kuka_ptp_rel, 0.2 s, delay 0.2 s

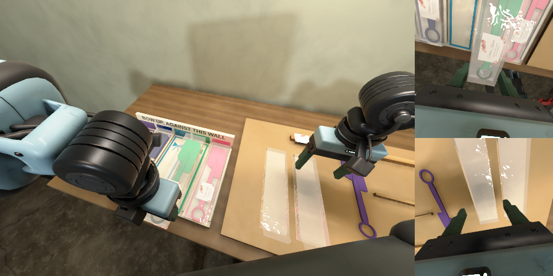R joints 148 75 -113 134 -84 87 83, 374 -324 88, 0 0 -100, 43 90 0, 83. L joints 146 26 -105 134 102 -72 77, 330 79 94, 1 0 -100, -45 -90 0, 62. Torso joints 320. Base. Head -8 49. Camera 219 -11 437, 65 -9 -75, -14 -99 0

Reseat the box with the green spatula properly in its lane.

R: PTP_REL {A1 -0.11, A2 0.02, A3 -0.09, A4 0.02, A5 -0.12, A6 -0.10, A7 0.00}
L: PTP_REL {A1 -0.68, A2 -0.66, A3 -1.93, A4 0.04, A5 -2.03, A6 1.43, A7 0.74}
L: GRIP(58.9)
SET_torso({t1 0.8})
